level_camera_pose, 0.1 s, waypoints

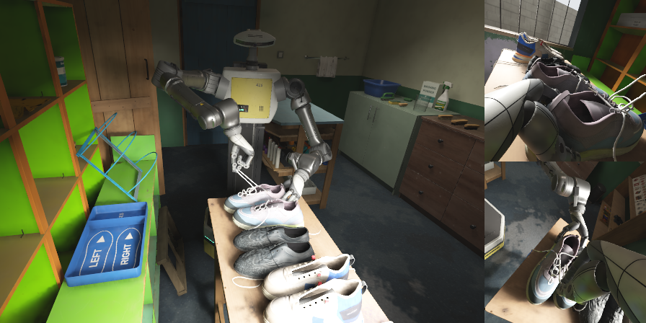R -2 485 953, -29 95 -11, 95 30 11, 0, tips 18 47 134, 18 56 136, 7 47 76, -11 43 68. L 164 632 971, -77 63 -10, -11 3 99, 66, tips 11 -5 134, 27 -87 136, 8 -88 135, -11 -91 131. Base. Camera 869, 2 43 90, 100 -5 0
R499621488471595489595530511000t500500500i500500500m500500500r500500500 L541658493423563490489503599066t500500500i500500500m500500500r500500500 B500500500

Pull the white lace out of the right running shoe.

R495617489469594489594532511001t506541475i509458473m500500497r500500498 L541660493422562490489501599052t504448488i496530493m498519496r500507500
